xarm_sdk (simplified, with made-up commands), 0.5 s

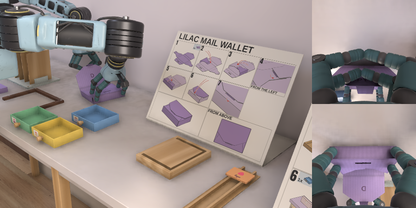R 429 -144 33, 9 46 -88, -98 20 0, 91, tips 19 -54 131, 19 54 131, -19 54 131, -19 -54 131. L 462 20 56, -3 -11 -99, 98 -20 0, 0, tips 19 7 108, 19 -7 109, -19 -11 108, -19 3 108. Base. Camera -409 -1157 521, 68 63 -38, 68 -73 0
right.set_servo_cartesian([428.9, -143.7, 32.5, 179.9, 28.1, -101.8])
right.set_gripper_position(694)
right.move_thumb(18.8, -53.7, 131.2)
right.move_index(18.6, 53.7, 131.4)
right.move_middle(-18.6, 53.8, 131.3)
right.move_ring(-18.6, -54.1, 131.1)
left.set_servo_cartesian([462.5, 20.2, 55.6, -179.8, 6.7, 78.5])
left.set_gripper_position(0)
left.move_thumb(18.6, 7.0, 108.1)
left.move_index(18.6, -6.6, 108.6)
left.move_middle(-18.6, -10.8, 108.2)
left.move_ring(-18.6, 2.7, 108.3)
base.move(0.0, 0.0, 0.0)

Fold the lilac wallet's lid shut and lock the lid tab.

right.set_servo_cartesian([428.9, -143.9, 32.0, 179.9, 28.1, -101.8])
right.move_thumb(18.8, -53.9, 131.2)
right.move_index(18.6, 53.6, 131.5)
right.move_middle(-18.6, 54.8, 131.3)
right.move_ring(-18.6, -54.3, 131.7)
left.set_servo_cartesian([447.4, -53.6, 64.5, -179.7, 6.7, 78.4])
left.move_thumb(18.6, 6.3, 107.5)
left.move_index(18.6, -5.2, 107.6)
left.move_middle(-18.6, -10.5, 107.2)
left.move_ring(-18.6, 1.4, 107.9)
base.move(-0.1, 0.0, 0.0)
